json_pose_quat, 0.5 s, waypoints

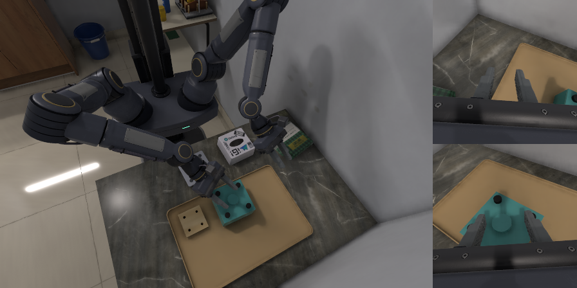R 552 114 117, 60 55 -58, 67 -74 0, 60. L 511 328 169, 72 38 -57, 47 -88 0, 32. Base. Camera 728 -28 818, -47 21 -86, 33 94 5
{"right": {"position": [0.552, 0.114, 0.117], "rotation": [0.166, -0.828, -0.321, -0.429], "gripper": 0.060}, "left": {"position": [0.511, 0.328, 0.169], "rotation": [0.112, -0.860, -0.214, -0.449], "gripper": 0.032}, "base": [0.000, 0.000, 0.000]}

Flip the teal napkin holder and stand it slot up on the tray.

{"right": {"position": [0.551, 0.123, 0.116], "rotation": [0.175, -0.822, -0.333, -0.428]}, "left": {"position": [0.510, 0.328, 0.169]}}
